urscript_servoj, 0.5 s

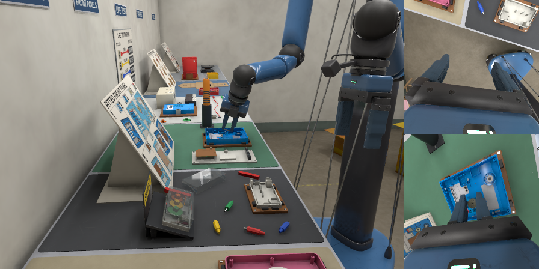R joints -20 4 85 -24 -98 -34, 441 -178 860, 1 -43 -90, -80 54 -27, 22. L joints 25 15 102 0 -110 135, 493 404 1006, 11 5 -99, -34 -94 -8, 94. Torso joints 795. Base. Camera 1050 813 1227, -42 -85 -32, -89 45 -2
servoj([-0.3540, 0.0778, 1.4889, -0.4185, -1.7051, -0.5959]) # right
rq_move(195) # right
servoj([0.4277, 0.2556, 1.7851, 0.0006, -1.9209, 2.3596]) # left
rq_move(0) # left
set_torso([0.795])
set_base([0.000, 0.000, 0.0000])

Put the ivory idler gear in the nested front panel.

servoj([-0.4353, 0.0702, 1.3971, -0.6446, -1.7433, -1.0397]) # right
rq_move(203) # right
set_base([0.000, 0.000, -0.0001])
